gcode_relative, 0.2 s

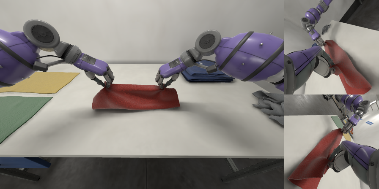R 593 -109 905, 30 4 -95, -9 100 1, 0, tips 16 43 121, 21 59 125, 4 56 124, -12 55 122. L 561 165 932, 29 -4 -96, 1 100 -4, 2, tips 16 -42 122, 21 -59 125, 4 -58 125, -13 -54 122. Base. Head 0 40. Camera 210 0 1167, 77 0 -64, 0 -100 0

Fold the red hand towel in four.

T1 G91 G1 X-10.4 Y-0.8 Z12.7 A0.6 B-2.3 C-0.8 S0.0
T1 M100 (ring) 0.0 -0.9 0.0
T2 G91 G1 X-4.5 Y0.7 Z5.2 A-0.3 B-2.4 C0.0 S0.0
